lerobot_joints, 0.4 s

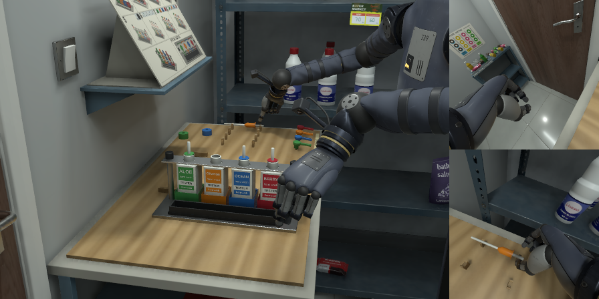R joints -11 66 -4 92 22 -74 127, 421 -647 65, 36 -9 -93, -25 -97 0, 17, tips 15 24 125, 15 70 126, 7 44 74, -10 40 66, -21 39 60. L joints 78 81 -94 124 32 -72 106, 500 410 203, 24 -5 -97, -69 -71 -14, 0, tips 15 -37 124, 17 -57 126, 6 -44 74, -10 -40 66, -21 -39 60. Torso joints 780. Base. Camera 628 1144 610, -3 -94 -35, -100 4 -1
{"right_j1.pos": -10.9, "right_j2.pos": 66.2, "right_j3.pos": -4.4, "right_j4.pos": 92.1, "right_j5.pos": 21.6, "right_j6.pos": -74.3, "right_j7.pos": 127.4, "right_grip.pos": 18, "right_thumb_x.pos": 15.2, "right_thumb_y.pos": 24.3, "right_thumb_z.pos": 124.8, "right_index_x.pos": 15.3, "right_index_y.pos": 69.7, "right_index_z.pos": 125.7, "right_middle_x.pos": 6.7, "right_middle_y.pos": 43.8, "right_middle_z.pos": 74.4, "right_ring_x.pos": -9.7, "right_ring_y.pos": 40.4, "right_ring_z.pos": 65.9, "right_little_x.pos": -21.1, "right_little_y.pos": 38.9, "right_little_z.pos": 59.6, "left_j1.pos": 78.0, "left_j2.pos": 81.5, "left_j3.pos": -94.2, "left_j4.pos": 123.7, "left_j5.pos": 31.6, "left_j6.pos": -71.5, "left_j7.pos": 106.2, "left_grip.pos": 0, "left_thumb_x.pos": 14.8, "left_thumb_y.pos": -37.0, "left_thumb_z.pos": 124.0, "left_index_x.pos": 16.5, "left_index_y.pos": -56.9, "left_index_z.pos": 125.7, "left_middle_x.pos": 6.4, "left_middle_y.pos": -43.5, "left_middle_z.pos": 74.2, "left_ring_x.pos": -9.9, "left_ring_y.pos": -39.9, "left_ring_z.pos": 65.8, "left_little_x.pos": -21.4, "left_little_y.pos": -38.9, "left_little_z.pos": 59.6, "t1.pos": 779.5, "forward.pos": 0.0, "left.pos": 0.0, "turn_left.pos": 0.0}

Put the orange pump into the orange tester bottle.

{"right_j1.pos": -7.3, "right_j2.pos": 62.8, "right_j3.pos": -7.3, "right_j4.pos": 88.2, "right_j5.pos": 18.3, "right_j6.pos": -72.1, "right_j7.pos": 126.9, "right_grip.pos": 8, "right_thumb_x.pos": 15.2, "right_thumb_y.pos": 31.3, "right_thumb_z.pos": 124.8, "right_index_x.pos": 15.3, "right_index_y.pos": 63.7, "right_index_z.pos": 125.7, "right_middle_x.pos": 6.6, "right_middle_y.pos": 43.9, "right_middle_z.pos": 74.6, "right_ring_x.pos": -9.8, "right_ring_y.pos": 40.4, "right_ring_z.pos": 66.1, "right_little_x.pos": -20.9, "right_little_y.pos": 38.9, "right_little_z.pos": 59.5, "left_j1.pos": 78.0, "left_j2.pos": 81.4, "left_j3.pos": -94.2, "left_j4.pos": 123.7, "left_j5.pos": 31.6, "left_j6.pos": -71.5, "left_j7.pos": 106.2, "left_grip.pos": 0, "left_thumb_x.pos": 14.8, "left_thumb_y.pos": -36.9, "left_thumb_z.pos": 124.0, "left_index_x.pos": 16.5, "left_index_y.pos": -56.8, "left_index_z.pos": 125.7, "left_middle_x.pos": 6.4, "left_middle_y.pos": -43.5, "left_middle_z.pos": 74.3, "left_ring_x.pos": -10.0, "left_ring_y.pos": -39.9, "left_ring_z.pos": 65.8, "left_little_x.pos": -20.5, "left_little_y.pos": -39.3, "left_little_z.pos": 59.4, "t1.pos": 779.5, "forward.pos": 0.0, "left.pos": 0.0, "turn_left.pos": 0.0}
